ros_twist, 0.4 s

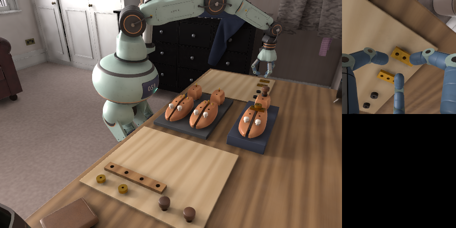R 523 422 42, -1 0 -100, 100 3 -1, 38, tips 0 -27 133, 24 13 132, -23 14 132. Base. Camera 698 -959 538, -42 76 -49, 88 48 0

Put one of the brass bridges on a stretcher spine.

twist: {linear: {x: 0.001, y: 0.001, z: -0.065}, angular: {x: 0.00, y: 0.00, z: -0.09}}
gripper: {position: 0.038}
thumb: {thumb_x: 0.000, thumb_y: 0.000, thumb_z: 0.000}
index: {index_x: 0.000, index_y: 0.000, index_z: 0.000}
middle: {middle_x: 0.000, middle_y: 0.000, middle_z: 0.000}
cmd_vel: {linear: {x: 0.000, y: 0.000}, angular: {z: 0.000}}
